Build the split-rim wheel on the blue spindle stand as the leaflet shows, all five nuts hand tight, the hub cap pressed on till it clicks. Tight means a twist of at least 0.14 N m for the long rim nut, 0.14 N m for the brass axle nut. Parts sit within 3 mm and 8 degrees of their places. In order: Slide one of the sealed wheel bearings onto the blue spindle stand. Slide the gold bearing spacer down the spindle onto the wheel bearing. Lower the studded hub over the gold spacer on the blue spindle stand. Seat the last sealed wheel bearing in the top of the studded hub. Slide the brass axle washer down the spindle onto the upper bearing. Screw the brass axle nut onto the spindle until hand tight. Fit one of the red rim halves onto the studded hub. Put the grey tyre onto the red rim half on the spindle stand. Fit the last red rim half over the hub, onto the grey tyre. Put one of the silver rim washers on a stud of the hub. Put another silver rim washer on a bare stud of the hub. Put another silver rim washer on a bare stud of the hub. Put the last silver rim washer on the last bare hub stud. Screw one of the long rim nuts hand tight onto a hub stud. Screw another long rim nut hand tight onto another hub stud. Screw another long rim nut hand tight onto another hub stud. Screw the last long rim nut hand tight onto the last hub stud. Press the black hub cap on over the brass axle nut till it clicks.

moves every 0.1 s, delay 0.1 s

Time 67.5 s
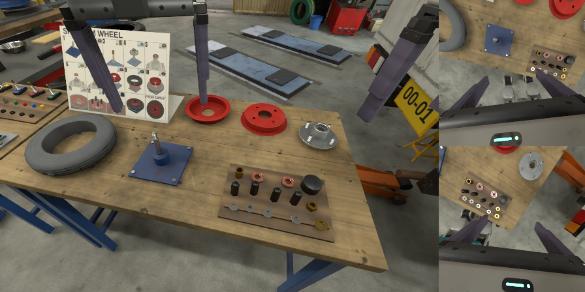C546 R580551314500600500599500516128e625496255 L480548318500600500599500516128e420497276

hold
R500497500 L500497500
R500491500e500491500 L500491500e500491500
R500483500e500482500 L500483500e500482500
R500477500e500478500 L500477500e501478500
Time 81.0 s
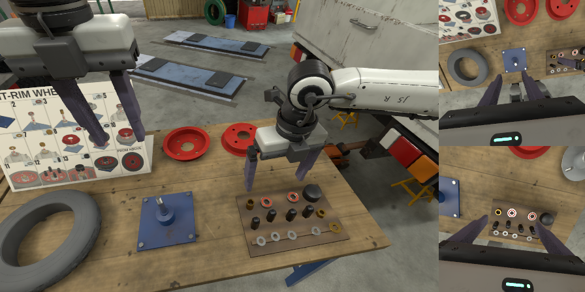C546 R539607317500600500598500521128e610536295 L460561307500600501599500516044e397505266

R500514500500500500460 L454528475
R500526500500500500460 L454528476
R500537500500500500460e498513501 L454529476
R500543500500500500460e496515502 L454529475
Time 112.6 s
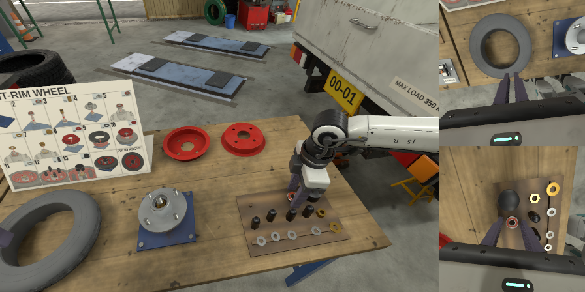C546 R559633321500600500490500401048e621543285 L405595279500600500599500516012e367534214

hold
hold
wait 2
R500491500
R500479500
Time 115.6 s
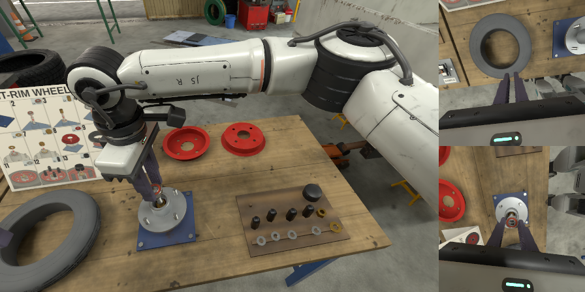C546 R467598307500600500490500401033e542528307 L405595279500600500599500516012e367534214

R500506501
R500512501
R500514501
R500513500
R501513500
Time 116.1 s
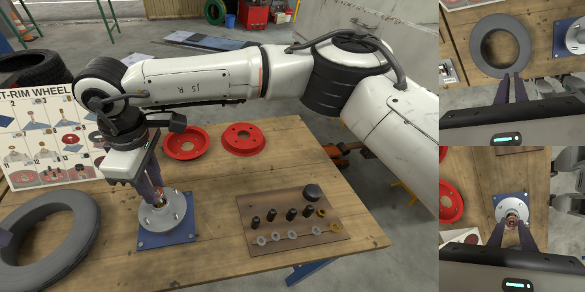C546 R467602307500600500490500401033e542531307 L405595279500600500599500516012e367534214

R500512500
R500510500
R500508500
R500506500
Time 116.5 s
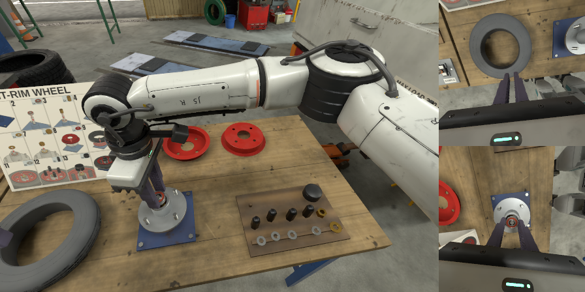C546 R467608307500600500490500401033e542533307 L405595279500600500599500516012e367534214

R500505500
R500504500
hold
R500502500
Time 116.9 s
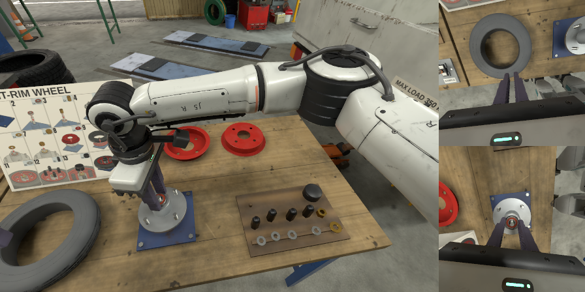C546 R467610307500600500490500401033e542535307 L405595279500600500599500516012e367534214

hold
R500501500
hold
hold
R500500500500500500510
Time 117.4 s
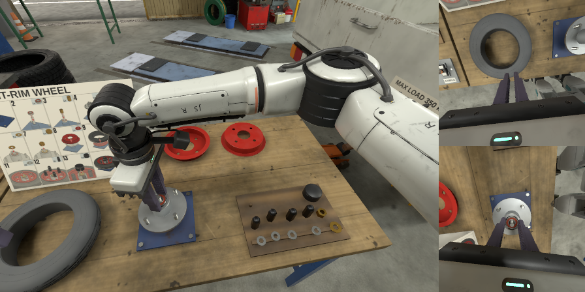C546 R467611307500600500490500401033e542535307 L405595279500600500599500516012e367534214

R500500500500500500507
hold
hold
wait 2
R500498500
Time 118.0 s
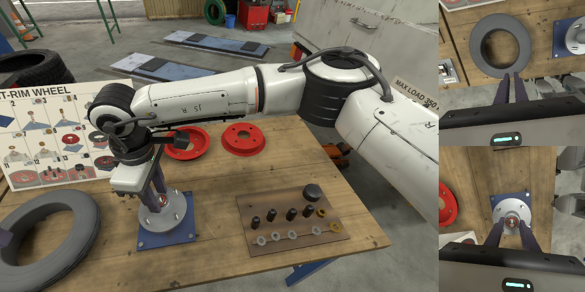C546 R467611307500600500490500401040e542535307 L405595279500600500599500516012e367534214

R500494500
R500493500500500500477
R500496500
hold
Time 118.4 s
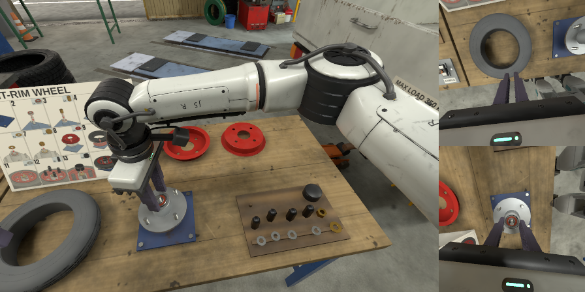C546 R467609307500600500490500401040e542534307 L405595279500600500599500516012e367534214

hold
hold
hold
R500501500
R500504500
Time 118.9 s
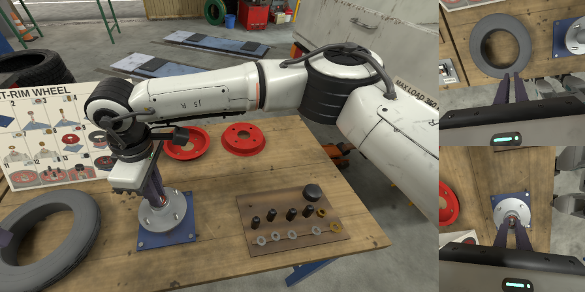C546 R467609307500600500490500401017e542534307 L405595279500600500599500516012e367534214

R500506500
R500505500
R500504500
R500503500
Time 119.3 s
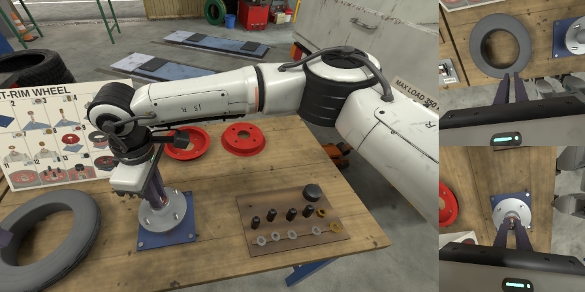C546 R467611307500600500490500401017e542535307 L405595279500600500599500516012e367534214

R500502500
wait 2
R500496500500500500512
R501490500500500500524
R504483500
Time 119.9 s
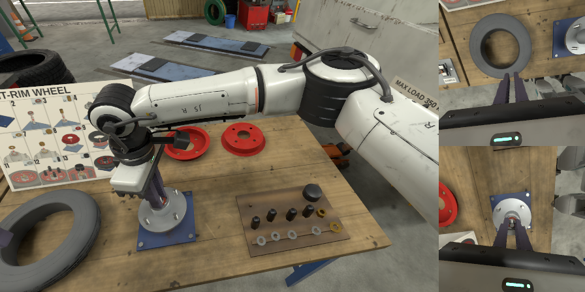C546 R467610307500600500490500401017e542535307 L405595279500600500599500516012e367534214

R511480499
R526484499
R541490498
R553496497
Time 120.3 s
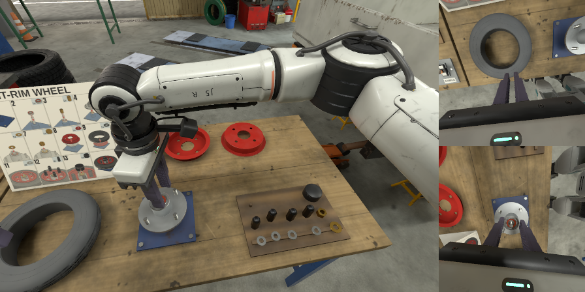C546 R473603307500600500490500401041e548531309 L405595279500600500599500516012e367534214

R560500496
R563505495e561498498
R564509495e561499492
R564512496
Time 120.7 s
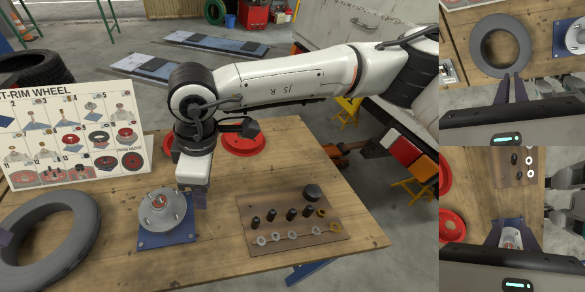C546 R498603305499600501490501401041e574530309 L405596279501600500599500516012e367534214

R564513496
R564513495
R564514495
R563514496
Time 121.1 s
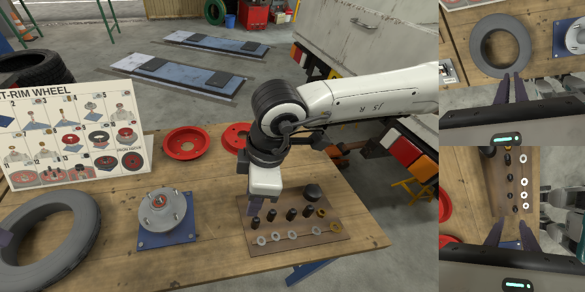C546 R526608302499600501490500401041e602532300 L405595279501600500599499516012e367534214

R563514496e553505454
R563514495
R562513495
R558513496
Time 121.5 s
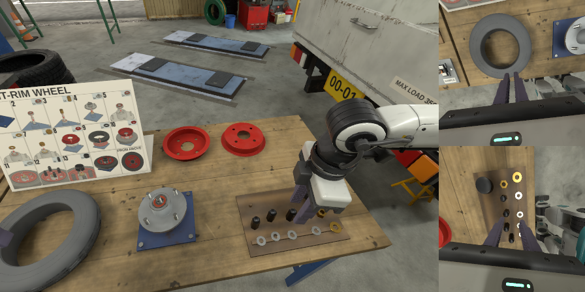C546 R554614300499600500490500401041e626535279 L405595279501600500599499516012e367534214

R553511497
R543509497
R532507498
R517504499
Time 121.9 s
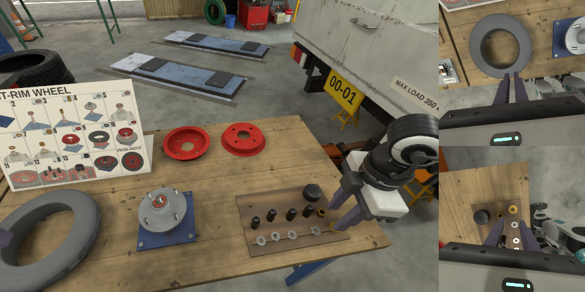C546 R577619299499600500490500401041e638538256 L405595279501600500599500516012e367534214

hold
hold
hold
hold
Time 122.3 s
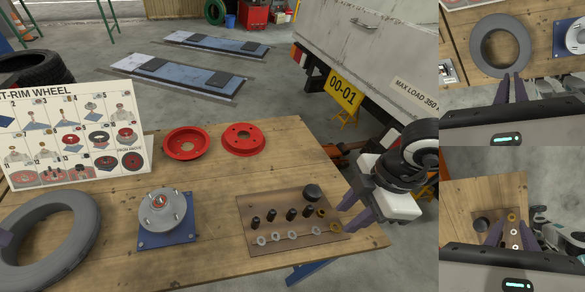C546 R581620298500600500490500401041e639539252 L405595279500600500599500516012e367534214

R501509500
R501518500
R501522500
R501522500
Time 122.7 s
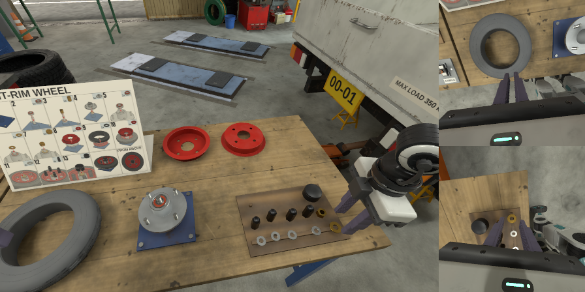C546 R582624298500600500490500401041e639539253 L405595279500600500599500516012e367534214

R500518500
R500512500
R500506500
hold
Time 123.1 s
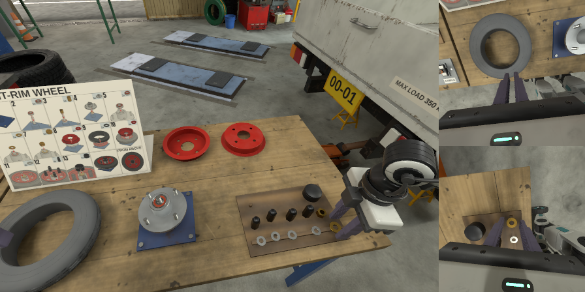C546 R582632298500600500490500401041e638540255 L405595279500600500599500516012e367534214

hold
R500500500500500500476
hold
hold
hold
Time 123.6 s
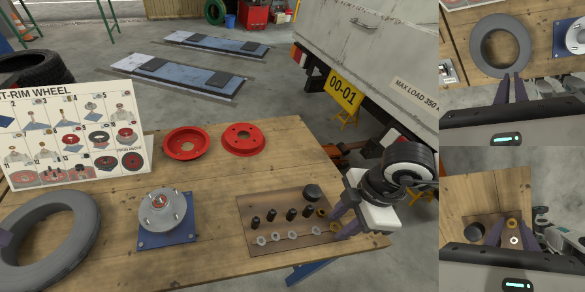C546 R582632298500600500490500401041e638540255 L405595279500600500599500516012e367534214

hold
hold
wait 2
R500490500
R499479500
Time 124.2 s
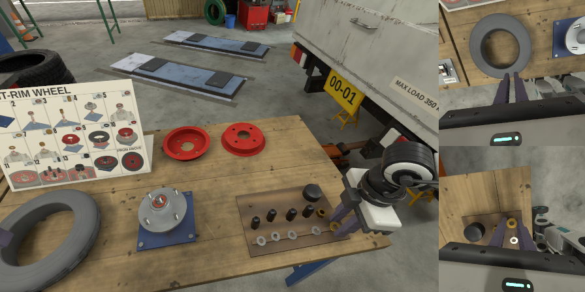C546 R582632298500600500490500401028e638540255 L405595279500600500599500516012e367534214

R493470501
R484466501
R466471503e490494531
R450479504e479491552 Le501498500
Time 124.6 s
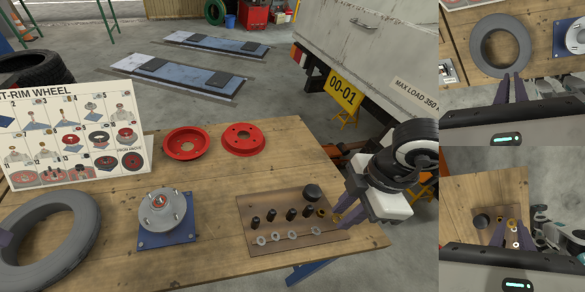C546 R576619299500600501490501401028e638539255 L405595279500600500599500516012e367534214

R442485504e468491561
R440487504e462491559
R440487504e457491554
R439488504e451490549
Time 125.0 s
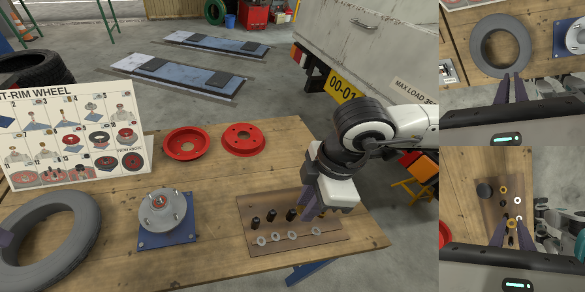C546 R551612301501600500490500401028e625535280 L405596279500600500599500516012e367534214

R439489504
R439488504
R440488504
R440488504
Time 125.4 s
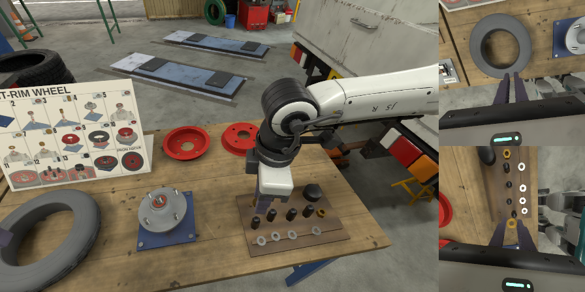C546 R524606302501600500490500401028e601531300 L405595279500600500599500516012e367534214

R440488505
R439489504e441491512
R439492504e441494507
R440495505
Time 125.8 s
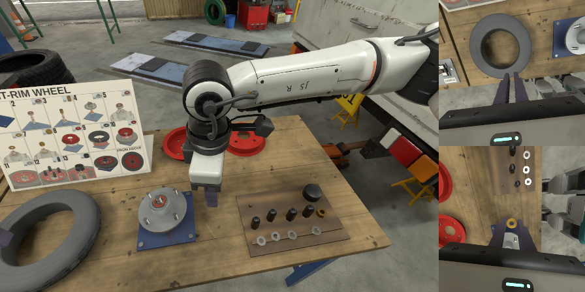C546 R497601304501600499490500401028e575528309 L405595279500600500599500516012e367534214

R444497505
R451498504
R460499504
R470500504
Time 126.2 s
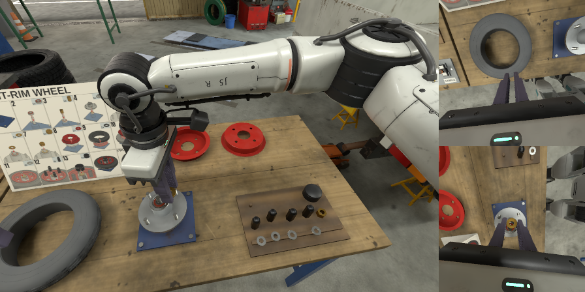C546 R474600306501600499490499401028e550528309 L405595279500600500599500516012e367534214

R484500503
hold
R500500501
hold
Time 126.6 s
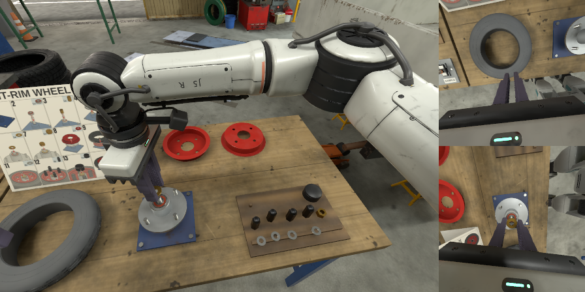C546 R468600307500600500490500401028e543529307 L405595279500600500599500516012e367534214

R500501501
R501507501
R501513501
R501513501
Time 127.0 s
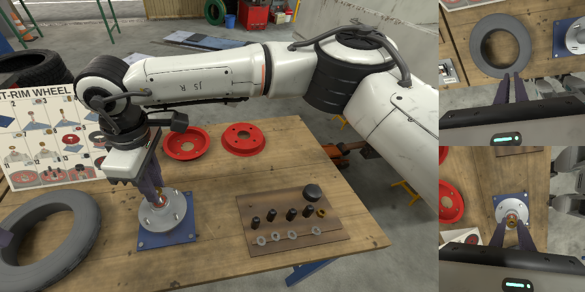C546 R468602307500600500490500401028e543529307 L405595279500600500599500516012e367534214

R500511501
R500509500
R500507500
R501508501
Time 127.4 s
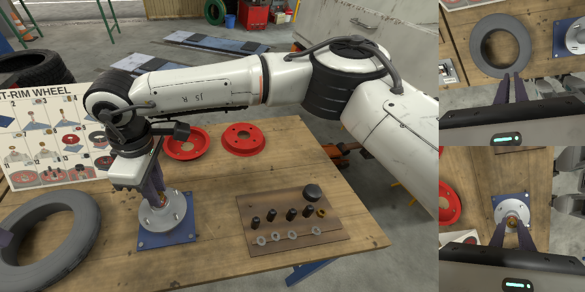C546 R468606307500600500490500401028e543532307 L405595279500600500599500516012e367534214

R501509501
R500508501
R500507501
R500505501
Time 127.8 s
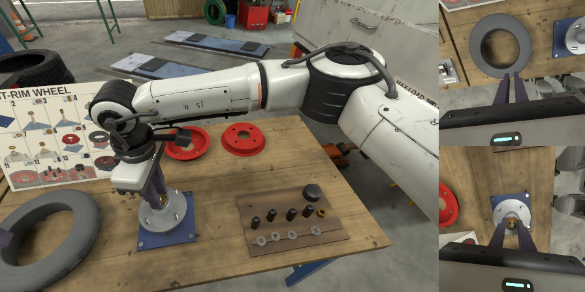C546 R468610307500600500490500401028e543534307 L405595279500600500599500516012e367534214

R500503501
hold
hold
R501501501500500500510
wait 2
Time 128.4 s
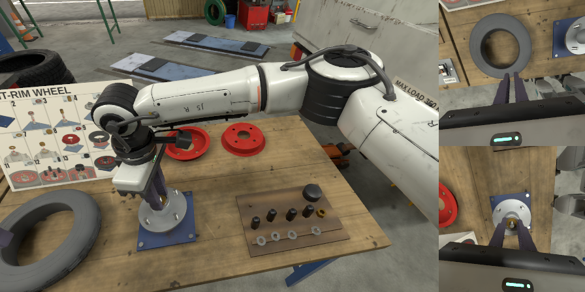C546 R468611307500600499490499401028e543534308 L405595279500600500599500516012e367534214

hold
hold
hold
R500494500
R502485500
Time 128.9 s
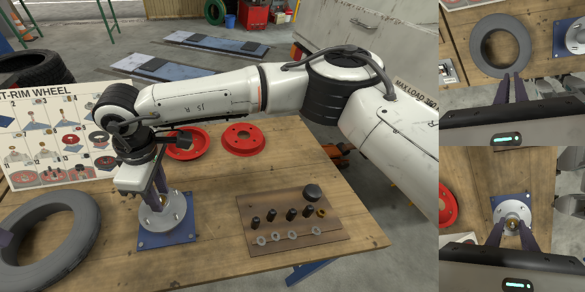C546 R468611307500600500490500401038e543535308 L405595279500600500599500516012e367534214

R511480500500498500497
R526481500500495500500
R542487501500492500500
R554494501500490499500
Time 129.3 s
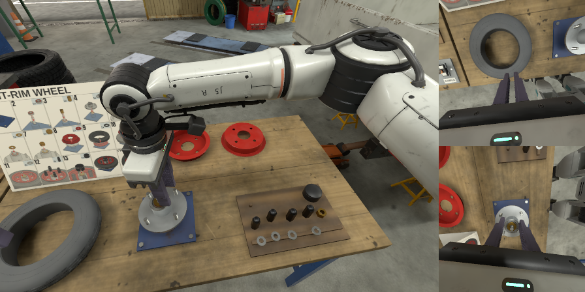C546 R476603307499600501495501400038e549530309 L405595279500600500599500516012e367534214

R560500501499488499500
R562505501499488499500
R562510501499489499500
R561513501499489499500e559504487
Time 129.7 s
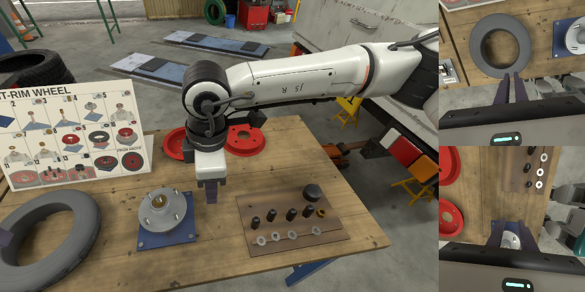C546 R503603308499600501512501401035e574530309 L405595279501600500599499516012e367534214

R561514501499488499500e556505482
R561514501500488499500e557505476
R561514500499488499500
R561514501499489499500
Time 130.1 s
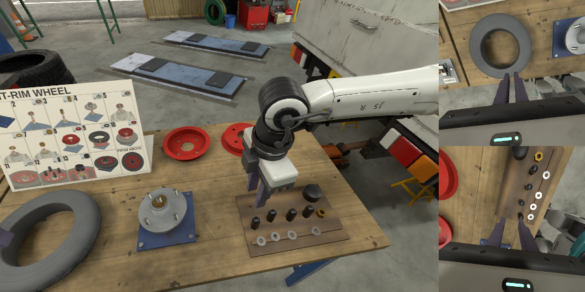C546 R530610308499600501530501405035e601532301 L405595279501600500599500516012e367534214

R561514501500489499500
R561514501500488499500
R557513501500489499500
R552512501500490499500
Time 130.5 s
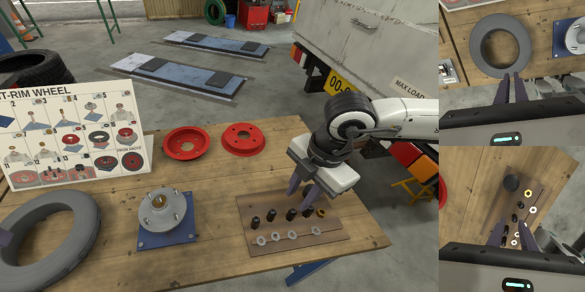C546 R556616308499600500546501411035e623536283 L405595279501600500599500516012e367534214

R545510501500491499500
R536508501500493499500
R524505501500496499500
R510502500
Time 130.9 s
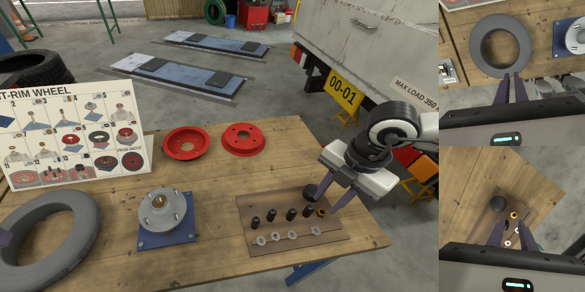C546 R574620308499600500557501418035e634538266 L405595279500600500599500516012e367534214

hold
hold
hold
hold
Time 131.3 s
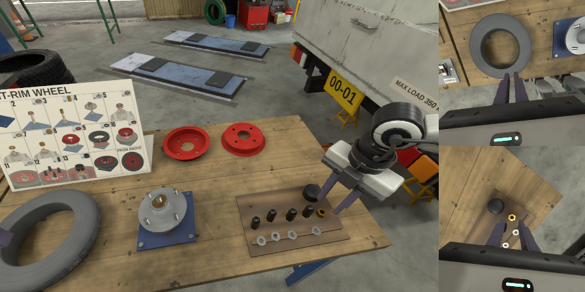C546 R576620308500600500557500418035e635538264 L405595279500600500599500516012e367534214

R500510500
R500520500
R500525500499500500500
R500525500e496503508
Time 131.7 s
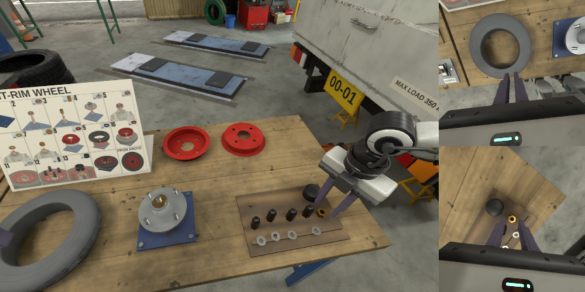C546 R576626308500600500557500418035e634539265 L405595279500600500599500516012e367534214

R500520500e497501506
R500513500
R500507500
R500502500
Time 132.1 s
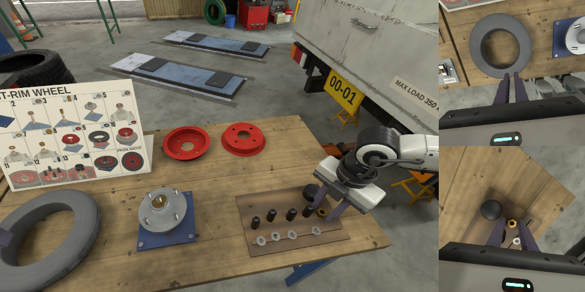C546 R576634308500600499557499418035e633540268 L405595279500600500599500516012e367534214

hold
R500499500500500500475
R500500500
hold
hold
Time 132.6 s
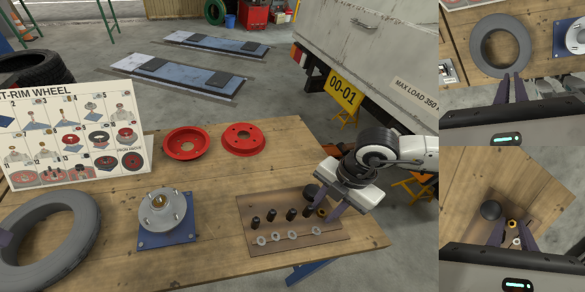C546 R576634308500600499557499418027e633540268 L405595279500600500599500516012e367534214

hold
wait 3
R500490500
R500479500500499500500
R497469500500498500500
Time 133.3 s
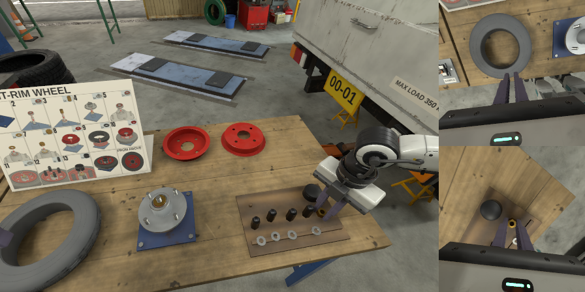C546 R576632308500600500557500418021e633540267 L405595279500600500599500516012e367534214

R491464500500495500500
R474467499500483499500
R455475499500471499500
R445482500499466500500e471489545
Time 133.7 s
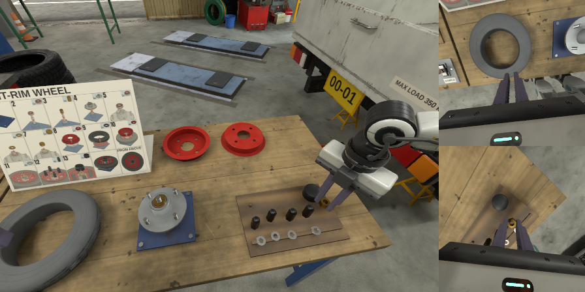C546 R570618308500600500567500426021e632537269 L404595279500600500599500516012e367534214

R442486499499465501500
R442487499500465501500
R441487499500464501500
R441487499500464501500
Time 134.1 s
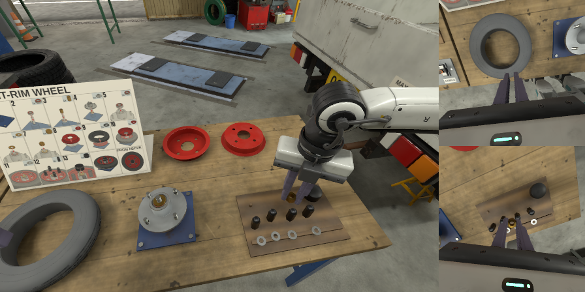C546 R545610308501600500596499471021e617533290 L405595279500600500599500516012e367534214

R441487499500465501500e448490531
R441487499500465501500
R441488499500465501500
R441489498500465501500
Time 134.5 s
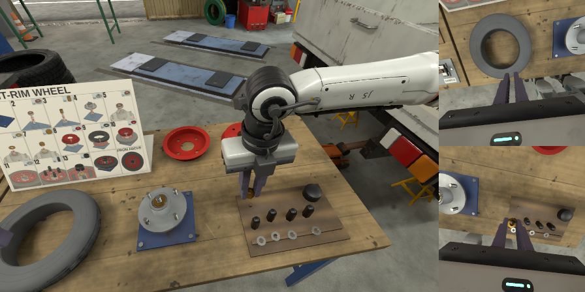C546 R519605308501600500597499526021e593529304 L405595279500600500599500516012e367534214

R442489498500465501500
R441492499500465501500
R442495499501465501500
R446497499501468501500
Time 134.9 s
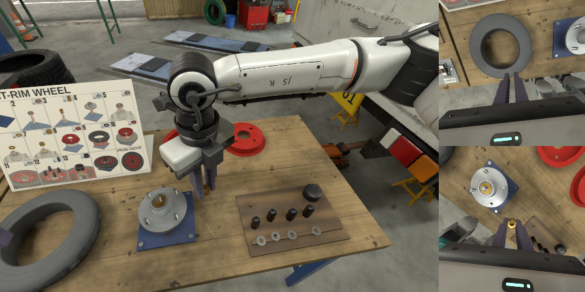C546 R493600307501600499569500572021e567529310 L405595279500600500599500516012e367534214

R452498500501472501500
R461499501500477501500
R471499501500482501500
R484500501501490501500
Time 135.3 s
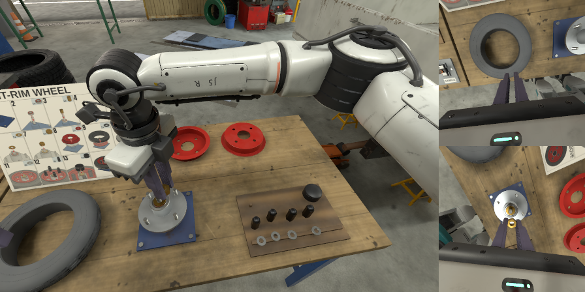C546 R471599307501600499532501595021e545530308 L405595279500600500599500516012e367534214

hold
hold
hold
hold
